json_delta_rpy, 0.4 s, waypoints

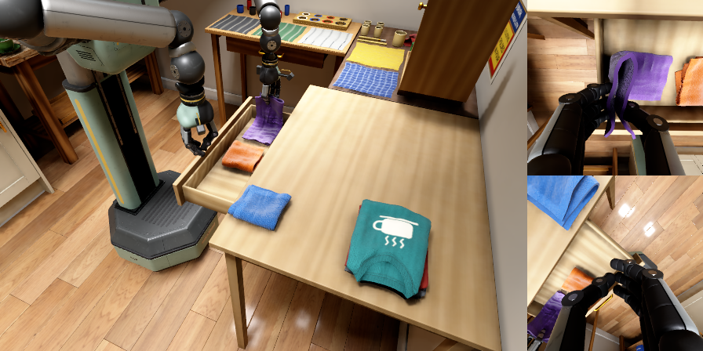R 482 -233 942, -1 0 -100, -71 -71 0, 0, tips 0 -8 144, 23 3 146, 0 6 148, -23 2 146. L 489 262 818, 0 0 -100, -6 -100 0, 4, tips 0 10 145, 23 -11 146, 0 -11 147, -23 -11 146. Base. Camera 905 -811 1508, -27 66 -70, 92 38 1

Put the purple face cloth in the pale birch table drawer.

{"right": {"position": {"x": 0.0, "y": -0.5, "z": -0.1}, "thumb": {"thumb_x": 0.0, "thumb_y": 2.5, "thumb_z": -0.4}, "index": {"index_x": 0.0, "index_y": -0.3, "index_z": 0.2}, "middle": {"middle_x": 0.0, "middle_y": -3.8, "middle_z": -1.6}, "ring": {"ring_x": 0.0, "ring_y": 0.3, "ring_z": 0.1}}, "left": {"position": {"x": -4.2, "y": -72.0, "z": -50.0}, "rotation": {"roll": 12.8, "pitch": -0.4, "yaw": -0.3}, "grip": 0.00, "thumb": {"thumb_x": 0.0, "thumb_y": -3.0, "thumb_z": -1.2}, "index": {"index_x": 0.0, "index_y": 0.3, "index_z": 0.0}, "middle": {"middle_x": 0.0, "middle_y": 6.3, "middle_z": -3.0}, "ring": {"ring_x": 0.0, "ring_y": 0.0, "ring_z": -0.1}}, "base": {"forward": 0.1, "left": -0.1, "turn_left": 0.0}}
